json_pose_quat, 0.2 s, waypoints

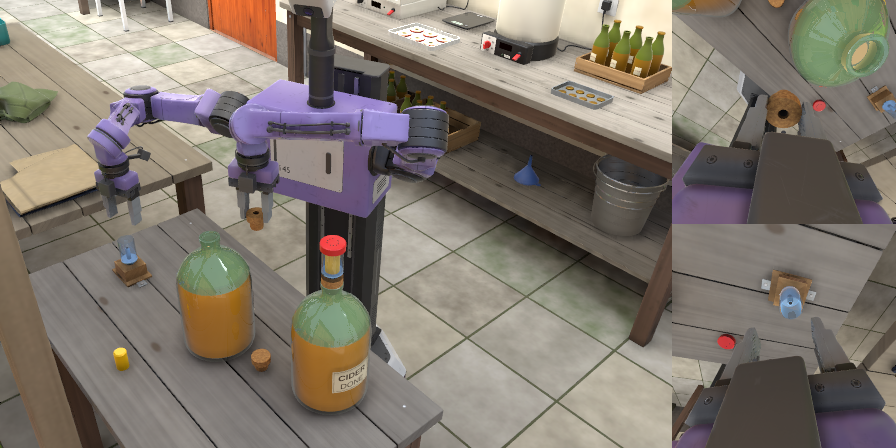R 371 -381 892, 0 1 -100, 0 -100 -1, 65. L 382 12 1023, 0 0 -100, 19 -98 0, 41. Base. Camera 1377 659 1808, -75 -34 -57, -43 90 2
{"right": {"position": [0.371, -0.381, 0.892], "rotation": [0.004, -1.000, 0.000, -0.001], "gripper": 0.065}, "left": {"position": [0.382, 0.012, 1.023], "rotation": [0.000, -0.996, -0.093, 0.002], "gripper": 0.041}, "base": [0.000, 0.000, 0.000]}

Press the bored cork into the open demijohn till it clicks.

{"right": {"position": [0.372, -0.392, 0.856], "rotation": [0.000, -1.000, 0.000, 0.000]}, "left": {"position": [0.420, -0.016, 1.060], "rotation": [0.000, -0.996, -0.093, 0.000], "gripper": 0.031}}
